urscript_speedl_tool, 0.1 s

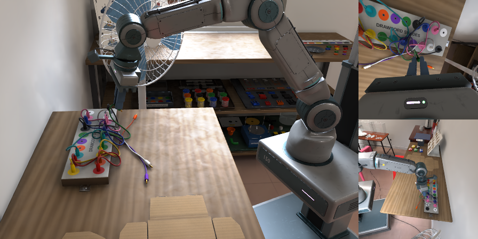R -167 447 861, -22 97 8, -39 -17 91, 8. Camera 545, 1 50 87, 100 -2 0

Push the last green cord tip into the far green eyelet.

speedl(in_tool([0.194, -0.070, 0.106, -0.02, 1.31, 0.72]), a=5)
rq_move(255)
